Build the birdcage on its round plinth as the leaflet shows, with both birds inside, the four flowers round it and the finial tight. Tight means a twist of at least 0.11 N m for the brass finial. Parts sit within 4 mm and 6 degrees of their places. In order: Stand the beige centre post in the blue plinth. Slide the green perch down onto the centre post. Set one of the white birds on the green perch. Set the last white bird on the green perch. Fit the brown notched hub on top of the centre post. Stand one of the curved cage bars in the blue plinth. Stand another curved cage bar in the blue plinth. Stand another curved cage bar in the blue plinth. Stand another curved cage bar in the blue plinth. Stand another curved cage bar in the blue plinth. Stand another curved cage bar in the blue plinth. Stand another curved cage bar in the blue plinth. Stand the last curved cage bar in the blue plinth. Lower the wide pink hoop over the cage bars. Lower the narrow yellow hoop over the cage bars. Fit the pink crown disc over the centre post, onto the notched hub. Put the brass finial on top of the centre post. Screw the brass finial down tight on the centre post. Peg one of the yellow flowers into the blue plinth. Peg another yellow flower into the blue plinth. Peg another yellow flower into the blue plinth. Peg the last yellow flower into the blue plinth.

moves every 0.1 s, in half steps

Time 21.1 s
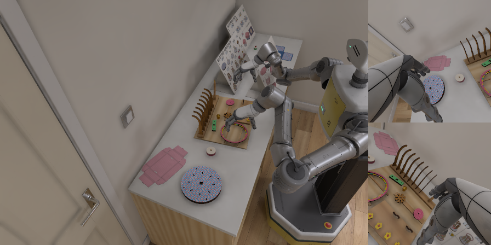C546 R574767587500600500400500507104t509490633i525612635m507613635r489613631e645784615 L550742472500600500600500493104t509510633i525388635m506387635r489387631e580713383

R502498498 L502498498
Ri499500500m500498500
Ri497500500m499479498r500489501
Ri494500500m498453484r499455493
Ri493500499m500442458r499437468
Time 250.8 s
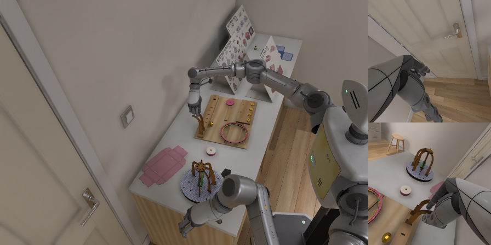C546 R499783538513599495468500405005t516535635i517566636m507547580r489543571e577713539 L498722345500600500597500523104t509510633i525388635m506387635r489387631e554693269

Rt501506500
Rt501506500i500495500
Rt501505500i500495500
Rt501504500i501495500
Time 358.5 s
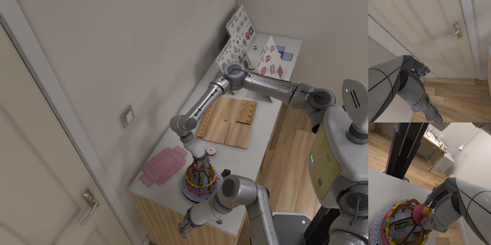C546 R499772442499600499576500435031t515527634i526574636m507575635r489544571e545696509 L498723345500600500597500523104t509510633i525388635m506387635r489387631e554692269

R504500502504392498500e446510402
R502498502504392500500e456498407
R502498502504392502500
R502498502504420500500
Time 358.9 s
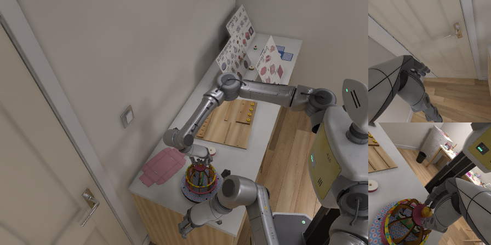C546 R499772441500600498600500509031t515527634i526574636m507575635r489544571e536697492 L498723345500600500597500523104t509510633i525388635m506387635r489387631e554691269

R504500502504464500500
R502498504
Ri500499500
Rt501504500i500496500m500496500
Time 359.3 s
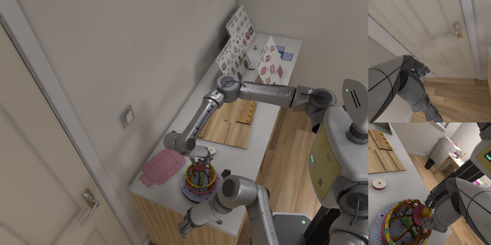C546 R499772442500600499599500517031t515527634i526574636m507574635r489544571e535697490 L498722345500600500597500523104t509510633i525388635m506387635r489387631e554692269

Rt501505500i500495500m500495500
Ri500494500m500495500
Rt501504500i500494500m500495500
Rt500501500i500494500m500495500
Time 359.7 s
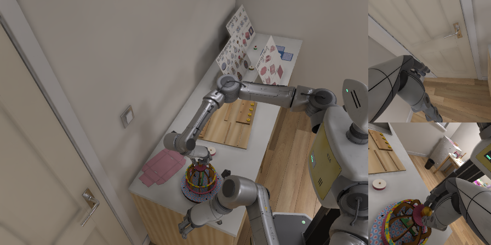C546 R499772441500600499599500517021t515531634i526568636m507568635r489544571e535697489 L498722345500600500597500523104t509510633i525388635m506387635r489387631e554692269

Rt500499500i500500499m500495500
Rt500502499i499497499m500500499
Rt501511498i499495499m500498499r500500499
Rt502517496i499492498m500496498r500500497
Rt501514497
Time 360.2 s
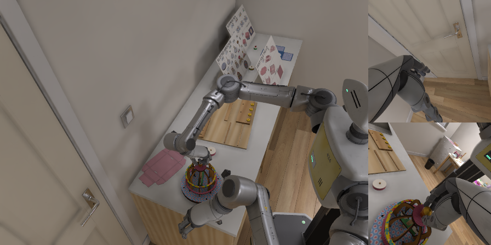C546 R499771442500600500599500517019t515532634i526567636m507567635r489544569e535697489 L498722345500600500597500523104t509510633i525388635m506387635r489387631e554692269

R502500502500528500500t501513496i498491497m500494497r500500497e500498502
R502500502500572500500t501513496r500500497
R502498504500600500500t501515496m499494498r500500497e523500554
R502498504498610500500t502517495i499490497m499494498r500500497
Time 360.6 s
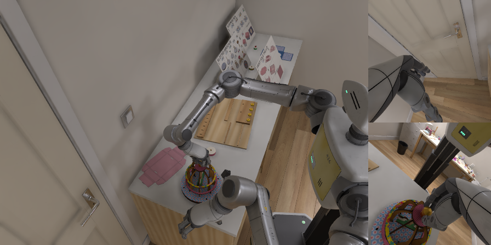C546 R499772441500600501596500471018t515532634i526566636m507566635r489544566e538696496 L498722345500600501597500523104t509510633i525388635m506387635r489387631e554692269

R502498504498610500500t502518495i499489497m499493498r500501497e540488577
R504498502498610500500t502518495r500501497
R502498502498610502500t502518495r500501497
R502498502498610502500t502518495e554462570
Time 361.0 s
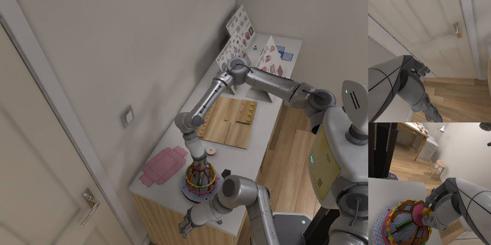C546 R499772442500600502533502406017t516532634i527566636m506565635r489545562e549692514 L498722345500600500597500523104t509510633i525388635m506387635r489387631e554692269

R502500502498600502500t502518494r500501498
R502500502498586502500t502518494i497489496e532440525
R502500502498576502500t501518494r500501499
R502500500498564502500t501518495
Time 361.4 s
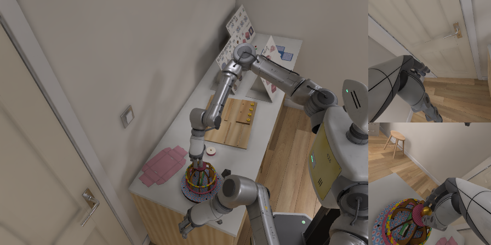C546 R498772442501600502476502403017t516532634i527566636m506565635r489546560e556678520 L498722345500600500597500523104t509510633i525388635m506387635r489387631e554692269

R504498500498548502500t501518495e502440480
R508498499498538502500t501518495e508490505
R508500497498536502500t501518495e517544535
R506500500498538502500t501518495e520568545
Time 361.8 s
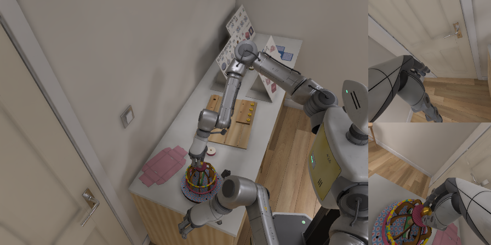C546 R499772441501600501446501416017t515532634i526566636m506565635r489546560e559674521 L498723345500600501597500523104t509510633i525388635m506387635r489387631e554692269

R504498502498540502500t501518495
R504500502500562500500t501518495
R502500500500592500500t501518495
R500498498500606502500t501518495e479572490
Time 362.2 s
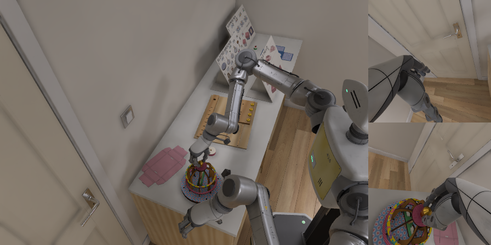C546 R499772442502600500408502460017t515532634i526566636m506565635r489546560e561691528 L498722345500600500597500523104t509510633i525388635m506387635r489387631e554692269

R500498498500606504500t501516496i498491497m500496498e457544463
R502500498500572504500t500507498i499496499m500498499 Le496506502
R504500496502528502500t500499500i500501500m500500499
Rm500501500
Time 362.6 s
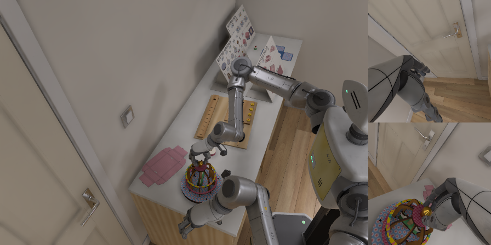C546 R499772441500600500400500502020t515530634i527567636m506566635r489546560e556697523 L498723345500600500597500523104t509510633i525388635m506387635r489387631e554693269

Rt500499500
Ri500501500m500501500
Rt500498500i500502500m500502500
Rt499495500i500507500m500508500r500499502
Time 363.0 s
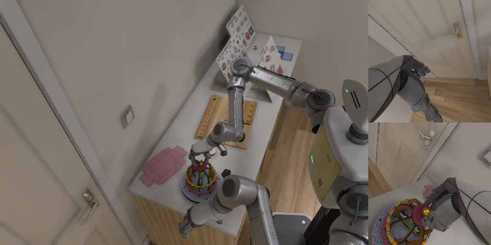C546 R499772442500600500400500501023t515529634i527569636m506568635r489546560e555697522 L498722345500600500597500523104t509510633i525388635m506387635r489387631e554692269

Ri499507499m500507500r500499506
Rt500498499i499504499r500498508
R502498502500498500500t500501500i499501500m501501500r500498507
R502498502500464500500r500499505
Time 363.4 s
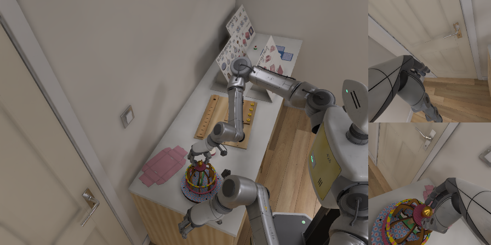C546 R499772441501600501400501497032t515526634i526575635m507574635r489544569e555697522 L498722345500600500597500523104t509510633i525388635m506387635r489387631e554692269

R502498502500418500500e537472537
R504500502498396500500t500501500r500500502
R504498502498394498500e514432505
R500494502498418500500
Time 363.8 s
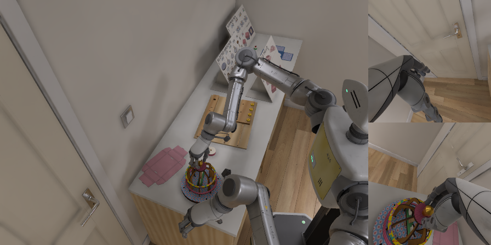C546 R499772442501600502428502430031t515527634i525574636m507574635r489543571e561688527 L498722345500600500597500523104t509510633i525388635m506387635r489387631e554693269

R498492498496450502500
R502496498496468500500e483446469
R504498500498472498500
R504498500500472500500
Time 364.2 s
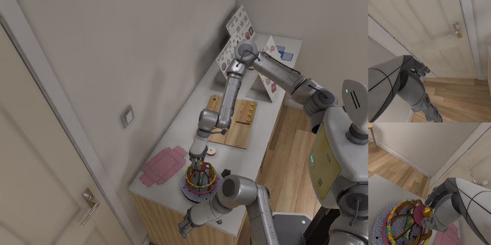C546 R499772442500600500449500414031t515527634i525574636m507574635r489543571e559674522 L498722345500600500597500523104t509510633i525388635m506387635r489387631e554692269

R500498502502472500500e473442446
R500498502502474500500
R504498498502466500500
R506498500502448500500
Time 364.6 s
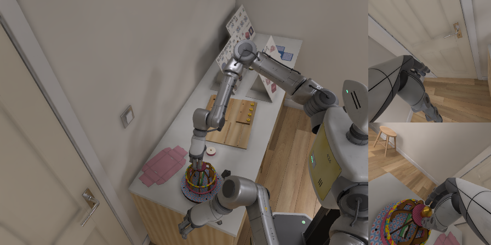C546 R498772442499600501472501404031t515527634i525574636m507574635r489543571e556672518 L498723345500600500597500523104t509510633i525388635m506387635r489387631e554692269

R506498502500432498500
R504498502500420498500
R504498500500406498500
R502498498500394498500e442558434
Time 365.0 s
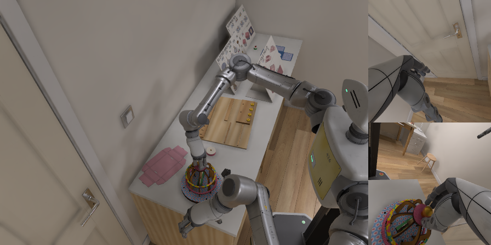C546 R499772442499600500527500404031t515527634i525574636m507574635r489543571e552690518 L498722345500600500597500523104t509510633i525388635m506387635r489387631e554692269

R502498498502390498500
R504498498502390498500e438532407
R504500500504392498500
R502500502504392500500e454504405
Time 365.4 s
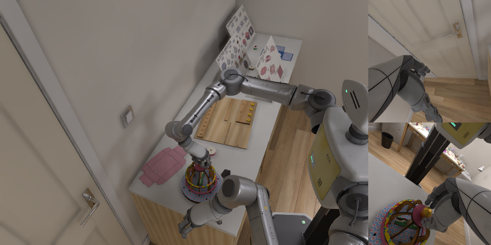C546 R499772441500600498594500465031t515527634i525574636m507574635r489543571e540697501 L498723345500600500597500523104t509510633i525388635m506387635r489387631e554692269

R502500502504390500500
R502498502504408502500e473500434
R502498502504452502500
R502496504504486500500
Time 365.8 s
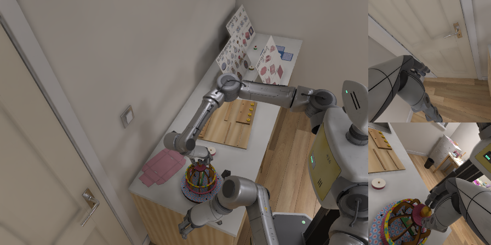C546 R499772441500600499599500517031t515527634i525574636m507574635r489543571e535695489 L498723345500600500597500523104t509510633i525388635m506387635r489387631e554693269

hold
R502500504t501503500i500497500m500498500
Rt501505500i500495500m500495500
Rt501505500i500495500
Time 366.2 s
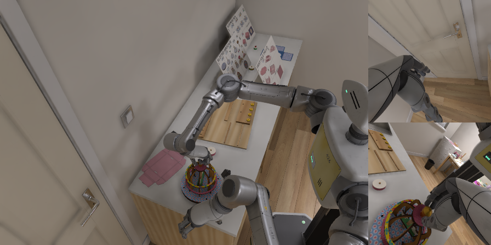C546 R499772441501600500599499517024t515530634i525571636m507571635r489543571e535695488 L498722345500600500597500523104t509510633i525388635m506387635r489387631e554692269

Rt501505500i500494500m500495500
Rt500502500i500494500m500495500
Rt500499500i500499500m500495500
Rt501504499i500497499m500499500
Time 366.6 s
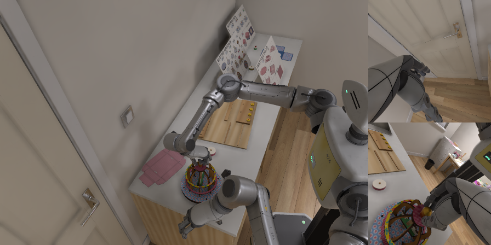C546 R499772441501600500599500517021t515530635i526568636m507567636r489543571e535695488 L498722345500600500597500523104t509510633i525388635m506387635r489387631e554692269

Rt501513497i499495498m500498499r500500498
Rt502516496i499494498m499497498r500500497
Rt501514496r500500497
R502498502500516502500t501514496i499492498m500494498r500500497
R502500502500560502500t501513497r500500497
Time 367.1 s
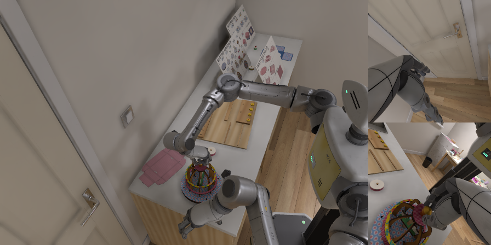C546 R499772441500600500600500506018t516533634i526568636m507567635r489544567e535695489 L498723345500600500597500523104t509510633i525388635m506387635r489387631e554692269

R502500504500594500500t501513497r500500497e520502549 Le496506502
R502498506498606500500t501515495i498491497m499494497r500500497
R502498504498610500500t502517495i498490497m499494497r500501497e538492577
R504498502498610500500t502519494m499493497r500501497e545482579
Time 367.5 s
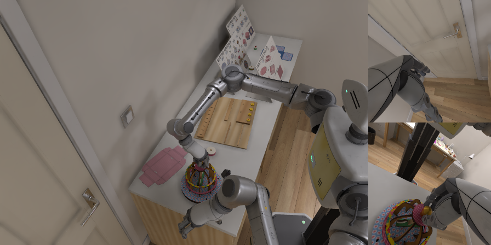C546 R499772442500600501580501439018t516533634i526567636m506566635r489544564e542694503 L498722345500600500597500523104t509510633i525388635m506387635r489387631e554693269

R504498502498608502500t502518494
R504498502498610502500t502518494r500501498e554464572
R504498502496606502500t502518495
R502498502496592502500t501518495r500501499e537440531
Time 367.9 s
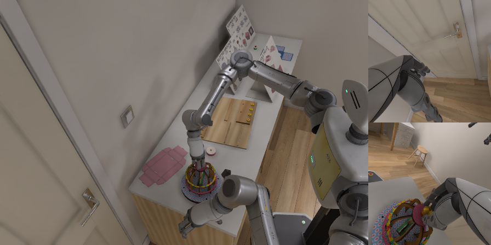C546 R499772442500600502510502401018t516533634i526568636m506566635r489545561e553685518 L498722345500600500597500523104t509510633i525388635m506387635r489387631e554693269

R502500502498580502500t501518495r500502499
R502500500498566502500t501518495e504408472
R504498500498544502500t501518495e495420458
R502498502500530502500t501518495i498489497e495450468
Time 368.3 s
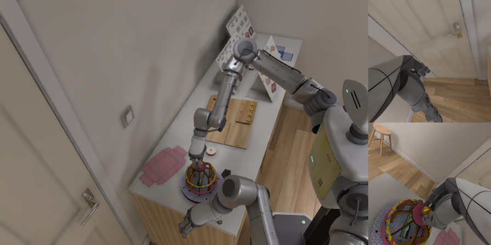C546 R498772442500600500462501408018t516533634i526568636m506566635r489547560e555667514 L498722345500600500597500523104t509510633i525388635m506387635r489387631e554693269

R508500497500522500500t501518494e502498502
R510500497498522500500t501518494
R506500503498524502500t501518494
R504500506500524502500t501518494
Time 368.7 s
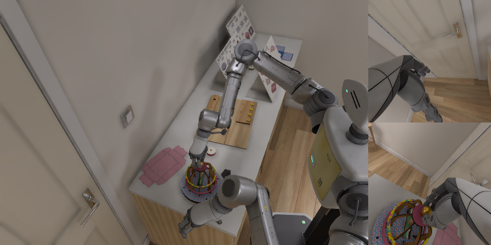C546 R499772442500600501444501417017t516533634i526568636m506566635r489547560e558673521 L498722345500600500597500523104t509510633i525388635m506387635r489387631e554693269

R502498502500526502500t501518494
R502498498498526500500t501518494
R502500498500544500500t501518494
R502500500502576500500t501518494
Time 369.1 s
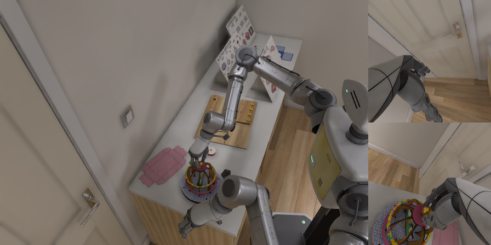C546 R499772442501600501421501438017t516533634i526568636m506566635r489547560e561684527 L498722345500600500597500523104t509510633i525388635m506387635r489387631e554693269

R502500502500600502500t501518494e486572497
R502500500500608502500t501518494
R504498498500584502500t501518494e461530461
R504498498502540502500t501518494 Le496502504
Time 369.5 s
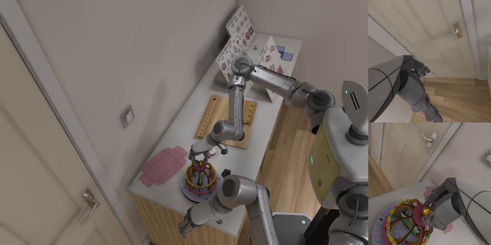C546 R499772442500600499400500500017t516533634i526568636m506566635r489547560e557696524 L498723345500600500597500523104t509510633i525388635m506387635r489387631e554693269

Rt501518494
Rt500518494
Rt500518494
Rt500518494
